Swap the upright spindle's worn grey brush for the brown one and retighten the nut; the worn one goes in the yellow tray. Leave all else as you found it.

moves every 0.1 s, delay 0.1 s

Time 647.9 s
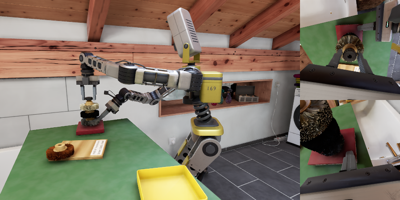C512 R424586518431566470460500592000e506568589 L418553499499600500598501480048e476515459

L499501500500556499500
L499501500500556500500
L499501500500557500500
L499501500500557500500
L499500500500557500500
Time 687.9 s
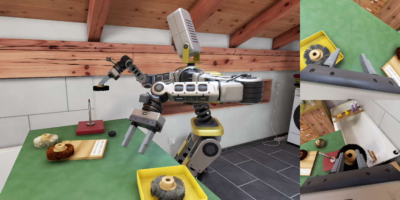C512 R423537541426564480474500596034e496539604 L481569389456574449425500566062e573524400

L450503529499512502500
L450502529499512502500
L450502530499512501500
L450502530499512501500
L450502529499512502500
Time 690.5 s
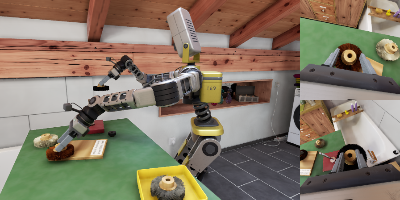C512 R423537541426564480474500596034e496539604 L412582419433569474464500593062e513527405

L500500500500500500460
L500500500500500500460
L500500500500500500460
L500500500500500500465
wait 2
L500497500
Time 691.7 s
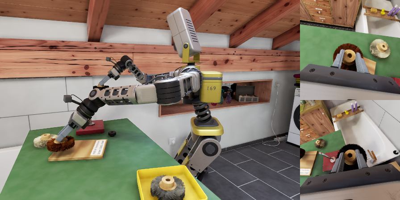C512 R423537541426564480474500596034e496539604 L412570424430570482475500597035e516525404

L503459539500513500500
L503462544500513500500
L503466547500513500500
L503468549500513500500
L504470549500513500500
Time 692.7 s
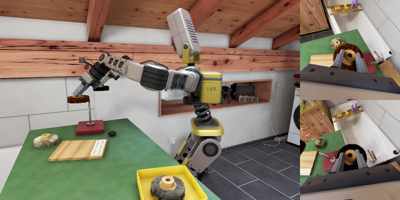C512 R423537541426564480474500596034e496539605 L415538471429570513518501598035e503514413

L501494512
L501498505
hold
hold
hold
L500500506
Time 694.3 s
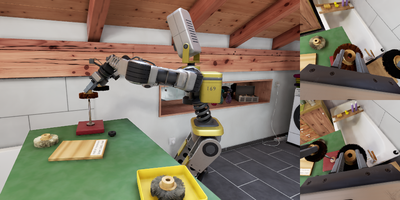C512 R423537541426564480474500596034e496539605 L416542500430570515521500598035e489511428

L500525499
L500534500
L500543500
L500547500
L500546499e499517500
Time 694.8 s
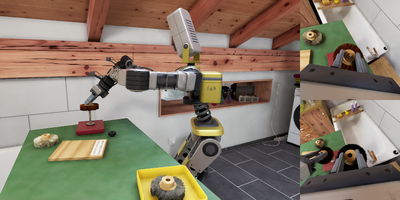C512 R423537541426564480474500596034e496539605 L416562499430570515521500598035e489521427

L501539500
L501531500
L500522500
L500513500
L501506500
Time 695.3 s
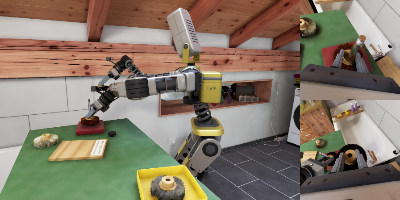C512 R423537541426564480474500596034e496539605 L416577499430570515521500598035e488527428

hold
hold
R499500496500498500500 L500501500500500499528
R498499490500496500500 L500500500
R497499481500493500500 L500499500
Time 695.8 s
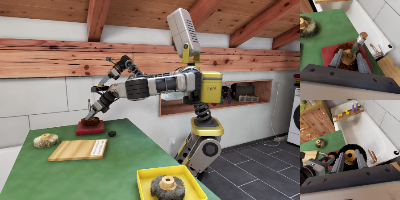C512 R422537540427564478472500596034e496539604 L416577499430570515521500598059e488527428

R496498474500490500500 L501497499
R496498470500488500500 L505494498
R496498471500488501500 L509491498500499501500
R497499478500491501500 L516485496500497500500
R498499486500495500500 L520480493500496500500
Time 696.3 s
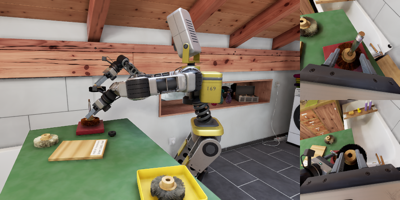C512 R421536526432564465454500589034e493537598 L419574499429569514520500598063e489526427

L518481489500495500500
R500499498500499500500 L510487483500495500500
R500500500 L497495473500495500500e512495487
L486502464499494500500e514498485
L477506459499494500500e512501486
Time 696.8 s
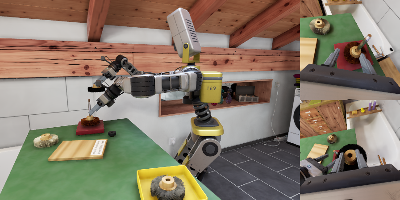C512 R420536524433564463451500587034e493536596 L423568487428569507510500600063e495523419

L470509459500493500500e508503491
L465509460500493500500e504503496
L464509462500493500500e499503501
L462507464500494500500e496502504
L462507467500494500500e492501508
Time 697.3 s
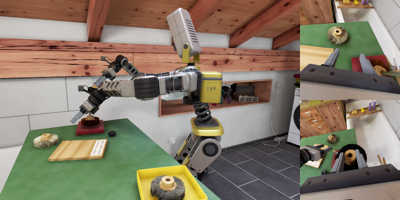C512 R420536524433564463452500587034e493536595 L405572466428570498497500600063e497524418

L464506470500494500500
L468505474500495500500
L478504481500496500500
L486502489
L494500496500499501500
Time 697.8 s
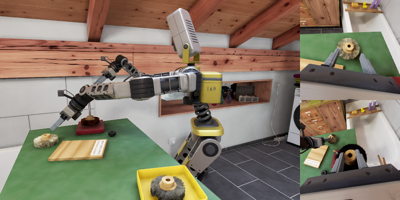C512 R420536524433564463452500587034e493536595 L391575453429570492489500599063e492526422

hold
L500500500
hold
R500500499
R499500494
R498499486
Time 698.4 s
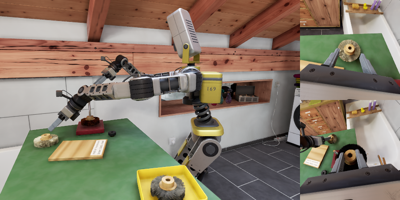C512 R420536523433565463452500587034e493536595 L390575453428569492489500599063e492526423

R496499474
R494499463
R493500458
R494502459
R495506468
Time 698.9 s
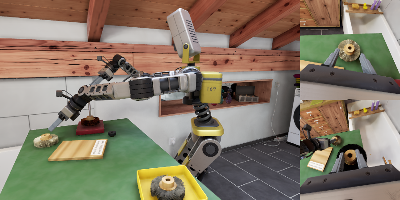C512 R418536509433565463452500587034e491533583 L390575453428569492489500599063e492526423

R497511478
R498514489
R499517496
R500520500
R500525501
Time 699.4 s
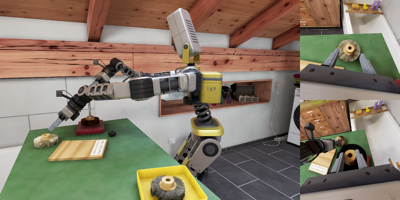C512 R417543498433565463452500587034e491535574 L390575453428569492489500599063e492526423

R500533501
R500541500
R500539500
R501532500
R501522500
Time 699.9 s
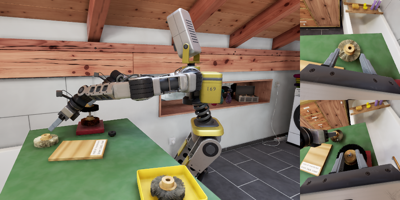C512 R416562498433564463452500588034e493545576 L390575453428569492489500599063e492526423

R500514500
R500506500
hold
hold
hold
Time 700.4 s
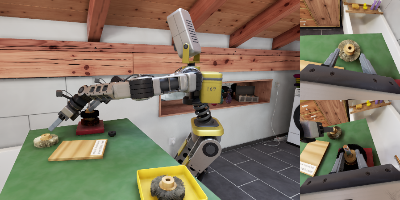C512 R417566498433564463452500587034e494546576 L390575453428569492489500599063e492526423

R500501500500500500528 L497504500
R500500500 L492508500
R500499500 L486514499
R501497501 L481518499
R504495503 L481518498
R508492505500501499500 L485515499
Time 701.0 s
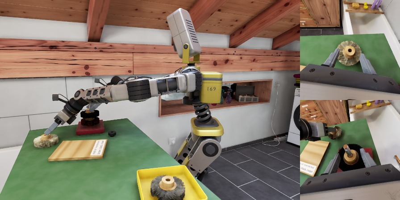C512 R417566498433564463451500587062e494547577 L385580452428569492489500599063e489528427

R515486508500503499500 L490510499
R521481513500504500500e501502514 L494506500500500500460
R524483520500504500500 L497502500500500500460
R524489527500504499500 L499501500500500500460
R522498536501505499500 L500500500500500500490
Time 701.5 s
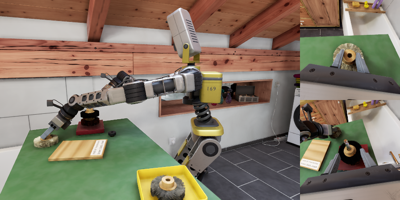C512 R427558506431565467456500590062e495548587 L380585452429570492489500599034e485531433

R518505543501506499500 L500499500500500500490
R508510546500506499500 L500495500500500500490
R496512545500506499500 L500488500500501500500
R481514541501507498500 L502476501500503500500
R470513537501507499500 L504465503500505500500
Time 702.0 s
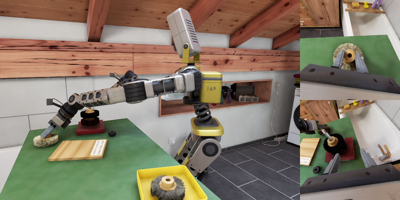C512 R430562528429566475466500594062e500552603 L380582452429570493490500600034e486529431

R466511531500506499500 L509456507500507500500
R468509524500504499500 L514453510500507500500
R476506515500503500500 L519454514500507500500
R485504508 L523457516500508500500e512480485
R493501504 L528460519500508500500
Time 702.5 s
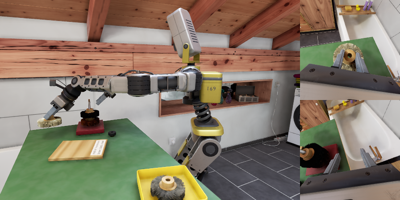C512 R415567541428567481474500597062e499551604 L387559457428569502503500600033e492519423

L531463521500508500500
L533467524500507500500
L535471524500507500500
L534476523500506500500
L530481520501505499500
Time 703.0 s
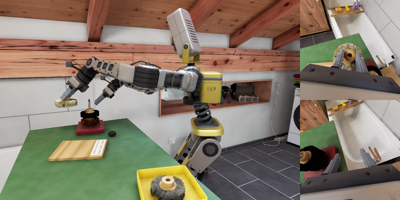C512 R414567542428567481475500597062e499551604 L404541469429569511516501599033e498514417

L521488515500504499500
L513493509
L506497504500501500500
hold
hold
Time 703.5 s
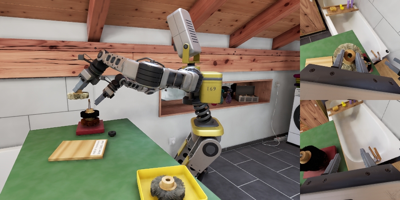C512 R414567542428567481475500597062e499551604 L412536475430570515521500598033e500513416

hold
L501500507
L503500515
L505499526
L507499535e486491517
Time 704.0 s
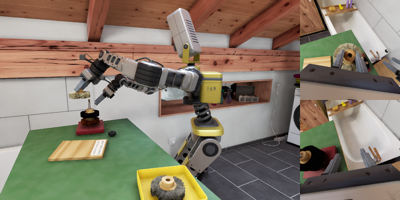C512 R414567542428567481475500597062e499551604 L413536479430570515521500598033e499512417

L508501540
L508502540
L507507532
L505511521
L502515510
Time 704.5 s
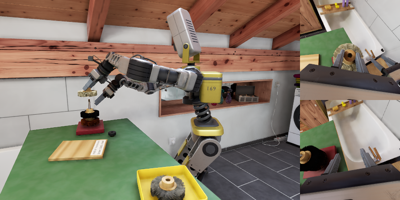C512 R414567542428567481475500597062e499551604 L416539499430570515521500598033e490510428

L501517504
L500520500
L500522499
L500526499
L500526500
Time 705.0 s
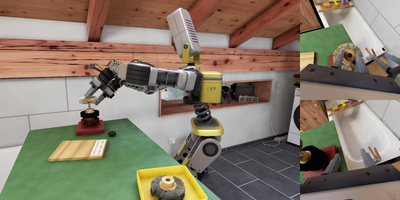C512 R414567541428567481475500597062e499551604 L416550499430570515521500598033e489515428

L500521500e500505499
L500513500
L500505500
hold
hold
L500502500500500500529
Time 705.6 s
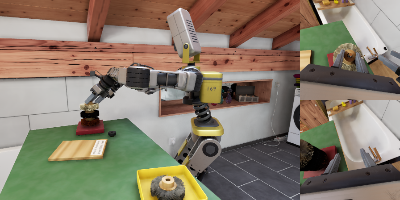C512 R414567542428567481475500597062e499551604 L416556499429569515521500598033e489516427

L500501500
L500500500
L501497500
L504496499501498498500
L507494498503496495500
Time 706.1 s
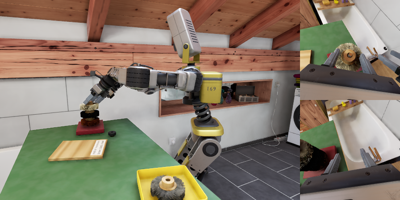C512 R414567542428567481475500597062e499551604 L417556499430569515521500598062e489516427

L513490497505492493500
L517487496506489491500
L519486495507487489500
L519488494507487488500
L518494492507487489500
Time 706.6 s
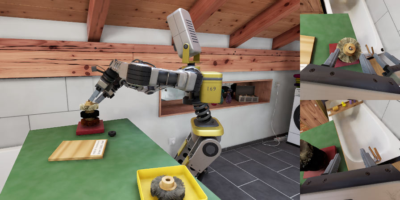C512 R414567542428567481475500597062e499551604 L426549497440579511500486599062e490512427

L517501491506486489496
L515508489506486489500
L514512489506486490500
L514516488505486490500
L514517488504485490500
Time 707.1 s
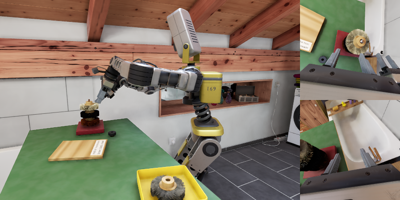C512 R414567541428567481475500597062e499551604 L434553492454588507471478593058e492514424

L513519488504485490500
L513520487504485490500
L513520487504485490500e505504493
L513520487504485490500e505502494
L513519487503485490500e504504495
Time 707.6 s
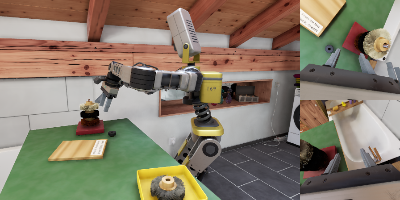C512 R414567542428567481475500597062e499551604 L441564485469595503442479579058e494516421

L513519487503484490500
L512520487502484490500
L512520487502484490500
L512520488501484491500
L513520489501485491500
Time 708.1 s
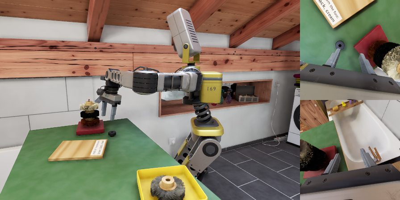C512 R414567542428567481475500597062e499551604 L447573479485599501421487560058e496519419

L512519490501485491500
L510519490500485491500
L506516493500488493500
L504511497500492495500
L502505499500496498500
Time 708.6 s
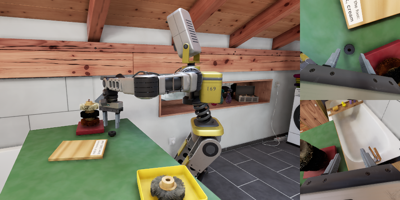C512 R414567542428567481475500597062e499551604 L453583475500600500407500537058e497523417

L500502500
hold
hold
L500505500
L500511501
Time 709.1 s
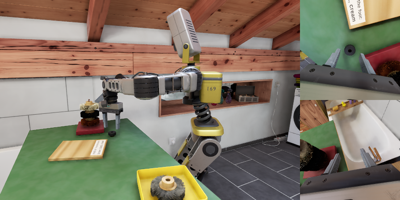C512 R414567542428567481475500597062e499551604 L453584474500600500407500536058e497524418

L500518501
L500520501
L501516500
L500510500
L500505500
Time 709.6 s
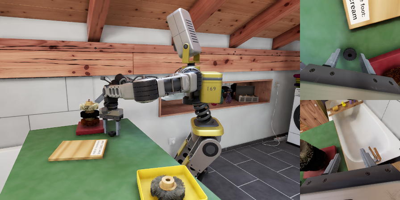C512 R414567542428567481475500597062e499551604 L453592475500600500407500536058e496527418

hold
hold
L500499500500500500460
L500500500500500500460
L500500500500500500460
L500500500500500500464
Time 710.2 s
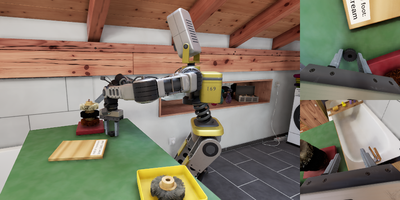C512 R414567542428567481475500597062e499551604 L453593475500600500407500536036e496527418

hold
L500495500500499500500
L500488500500497500500
L499477500500494500500
L499467501500491500500
L496456503500488500500e498481503
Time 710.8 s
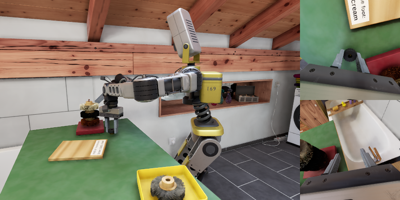C512 R414567542428567481475500597062e499551604 L452586475500600500405500530036e497524418

L494451504500485500500
L490450507500484500500
L487452510500483499500
L482456514500483499500
L477460517499483500500
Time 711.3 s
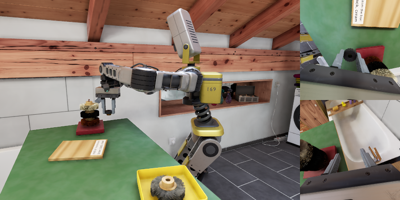C512 R414567541428567481475500597062e499551604 L447560478500600500400500502036e492514424

L472466520499483500500
L468472524500482501500
L464479527500482501500
L462485528500484501500
L464492526500486501500
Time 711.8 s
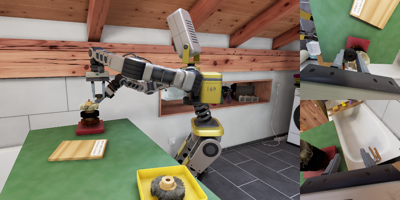C512 R414567541428567481475500597062e499551604 L431545490501600500405501470036e481506446

L468497523500489501500
L477500516500493501500
L485501509500496501500
L492502503
L497501501500499500500
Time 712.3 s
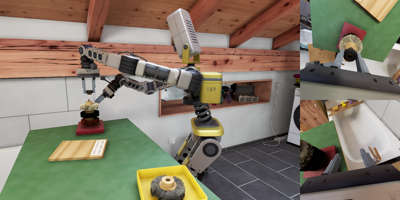C512 R414567542428567481475500597062e499551604 L418543499500600500410500456036e478505462

hold
L501500500
hold
hold
L500504500
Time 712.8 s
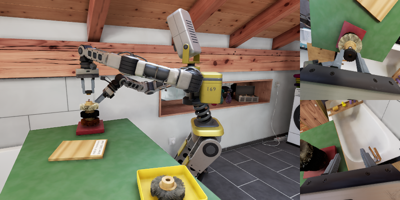C512 R414567542428567481475500597062e499551604 L418544499500600500410500455036e478505462

L500509500
L499512500
L499513500
L500512500
L500511500
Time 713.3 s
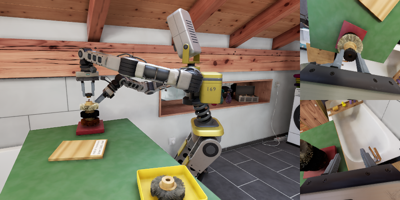C512 R414567542428567481475500597062e499551604 L418549499500600500410500455036e477508461

L500509500
L500507500500502500500
L500504500500511500500
L500502500500523500500
L500502500500538500500
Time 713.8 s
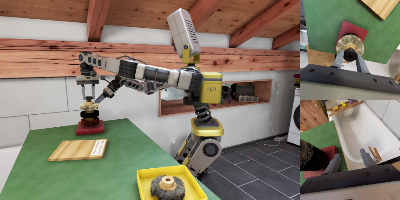C512 R414567542428567481475500597062e499551604 L418552499500600500406500465036e477510459

L500502500500549500500
L500502500500554500500
L500502500500555500500
L500502500500555500500
L500502500500555500500
